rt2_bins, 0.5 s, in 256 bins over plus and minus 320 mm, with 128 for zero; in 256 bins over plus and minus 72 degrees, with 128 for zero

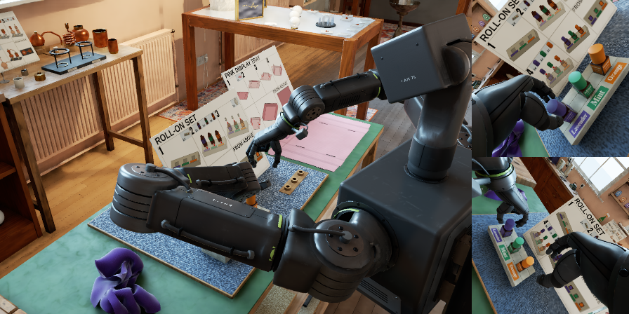R 491 -78 1071, 0 0 -100, 77 64 0, 41, tips 12 12 105, 20 66 106, 6 67 106, -8 34 55, -18 33 50. L 480 85 975, -1 -1 -100, -100 7 1, 35, tips 13 -15 104, 20 -63 105, 5 -63 105, -8 -34 55, -18 -33 50. Base. Camera -168 625 1678, 63 -57 -52, -67 -74 0

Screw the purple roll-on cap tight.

0 128 128 128 128 128 128 123 128 128 128 128 128 128 128 128 128 128 128 128 128 128 128 128 128 128 128 128 139 195 128 126 128 128 131 128 128 131 128 128 128 128 128 128 128 128 128 128
